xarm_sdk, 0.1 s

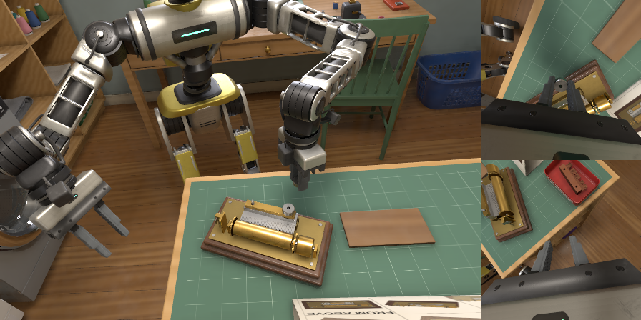R 530 -298 961, 38 32 -87, 65 -76 0, 35. L 503 93 901, 0 0 -100, 100 0 0, 24. Base. Camera 890 -144 1413, -69 19 -70, 36 93 -10
right.set_servo_cartesian([530.3, -298.4, 961.2, -179.8, -29.8, 40.2])
right.set_gripper_position(267)
left.set_servo_cartesian([503.1, 92.6, 901.4, 179.9, 0.0, 89.8])
left.set_gripper_position(185)
base.move(0.0, 0.0, 0.0)

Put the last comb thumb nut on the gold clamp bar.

right.set_servo_cartesian([530.4, -298.6, 961.1, -179.8, -29.8, 40.2])
left.set_servo_cartesian([503.8, 45.9, 922.4, 179.9, 0.0, 95.8])
left.set_gripper_position(107)
base.move(0.0, 0.1, 0.0)
